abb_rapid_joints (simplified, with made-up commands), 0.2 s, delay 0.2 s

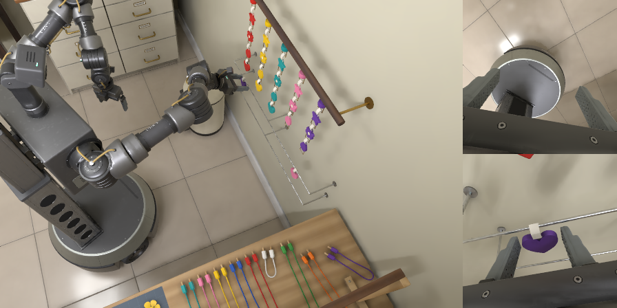R joints 98 12 -120 70 -56 -44 -11, 797 -225 799, 82 -33 -47, -38 -93 0, 59. L joints 114 10 -117 141 -57 -1 -122, 331 121 745, 0 0 -100, 39 -92 0, 110. Torso joints 529. Base. Camera -25 -883 2085, 36 30 -88, 70 -71 4
T_ROB_R: MoveAbsJ [98.2,11.6,-119.8,69.8,-55.8,-44.2,-11.2], v10, fine, tool0;
T_ROB_R: g_MoveTo 59.0;
T_ROB_L: MoveAbsJ [114.4,9.7,-117.2,140.8,-57.3,-0.9,-122.1], v10, fine, tool0;
T_ROB_L: g_MoveTo 110.0;
Set_torso [529.0];
Set_base [0.0,0.0,0.0];

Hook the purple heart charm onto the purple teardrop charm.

T_ROB_R: MoveAbsJ [98.1,11.7,-119.9,69.9,-55.4,-44.7,-11.1], v10, fine, tool0;
T_ROB_R: g_MoveTo 44.0;
